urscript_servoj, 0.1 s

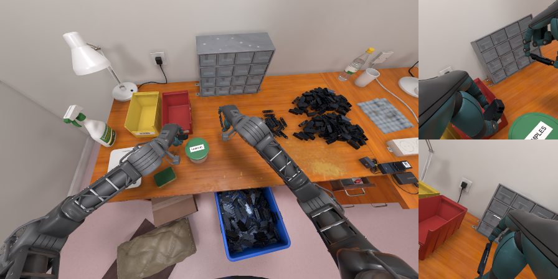R joints 23 27 -30 118 13 -71 40, 573 -120 947, 29 19 -94, 95 5 30, 48, tips 15 4 124, 15 88 125, 6 45 63, -10 43 56. L joints 39 44 -56 124 20 -62 61, 521 69 934, 24 -26 -94, -94 20 -29, 7, tips 15 -30 124, 16 -61 125, 7 -44 66, -10 -41 60. Torso joints 329. Base. Head -9 63. Camera 222 -9 1473, 45 -7 -89, -15 -99 0
servoj([0.3990, 0.4761, -0.5200, 2.0637, 0.2281, -1.2422, 0.7045]) # right
rq_move(128) # right
set_thumb([0.015, 0.004, 0.124]) # right
set_index([0.015, 0.088, 0.125]) # right
set_middle([0.006, 0.045, 0.063]) # right
set_ring([-0.010, 0.043, 0.056]) # right
servoj([0.6826, 0.7736, -0.9800, 2.1619, 0.3488, -1.0857, 1.0603]) # left
rq_move(237) # left
set_thumb([0.015, -0.030, 0.124]) # left
set_index([0.016, -0.061, 0.125]) # left
set_middle([0.007, -0.044, 0.066]) # left
set_ring([-0.010, -0.041, 0.060]) # left
set_torso([0.329])
set_base([0.000, 0.000, 0.0000])
set_head([-0.1487, 1.1012])

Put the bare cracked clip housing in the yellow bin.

servoj([0.4012, 0.4694, -0.5243, 2.0607, 0.2226, -1.2424, 0.7074]) # right
rq_move(168) # right
set_thumb([0.015, 0.014, 0.124]) # right
set_index([0.016, 0.076, 0.125]) # right
set_ring([-0.010, 0.042, 0.056]) # right
servoj([0.6835, 0.7806, -0.9784, 2.1632, 0.3536, -1.0830, 1.0564]) # left
rq_move(255) # left
set_thumb([0.015, -0.035, 0.123]) # left
set_index([0.016, -0.057, 0.124]) # left
set_middle([0.007, -0.044, 0.067]) # left
set_base([0.001, 0.004, 0.0001])
